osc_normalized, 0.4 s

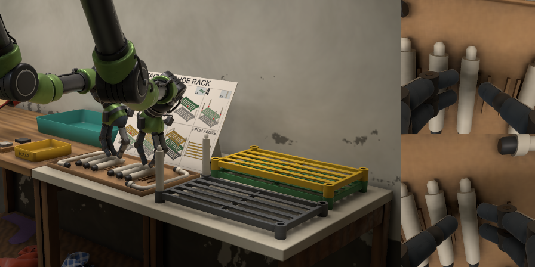R 557 91 48, -5 0 -100, 1 -100 0, 20, tips 0 -19 145, 12 18 146, -12 18 146. L 558 243 48, 0 0 -100, 3 -100 0, 20, tips 0 19 145, 12 -18 146, -12 -18 146. Base. Camera -673 -1201 541, 73 65 -22, 67 -75 1

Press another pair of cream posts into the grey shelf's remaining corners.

[0.005, 0.002, -0.109, -0.002, 0.040, 0.002, 0.66, 0.000, 0.000, 0.000, 0.000, 0.000, 0.000, 0.000, 0.000, 0.000, 0.003, -0.002, -0.106, 0.002, 0.039, 0.001, 0.66, 0.000, 0.000, 0.000, 0.000, 0.000, 0.000, 0.000, 0.000, 0.000, 0.000, 0.000, 0.000]
